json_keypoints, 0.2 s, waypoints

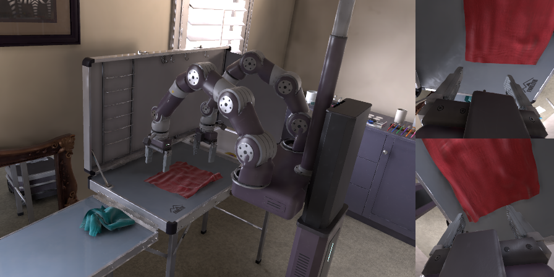R 438 -89 888, -1 4 -100, 98 -19 -2, 89. L 514 132 891, 2 0 -100, -100 3 -2, 89. Base. Camera -389 1166 1580, 51 -78 -37, -81 -58 11
{"right": {"points": [439.7, -94.2, 1007.9, 384.5, -79.2, 889.1, 491.6, -99.4, 886.8]}, "left": {"points": [511.6, 132.7, 1011.0, 460.0, 134.2, 889.8, 568.9, 130.5, 892.4]}, "base": [0.0, 0.0, 0.000]}

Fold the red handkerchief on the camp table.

{"right": {"points": [463.4, -125.2, 1009.6, 405.7, -126.0, 889.9, 519.7, -123.3, 889.3]}, "left": {"points": [467.8, 123.1, 1013.6, 410.5, 120.7, 893.8, 524.4, 125.2, 893.4]}, "base": [-0.3, -0.4, 0.000]}
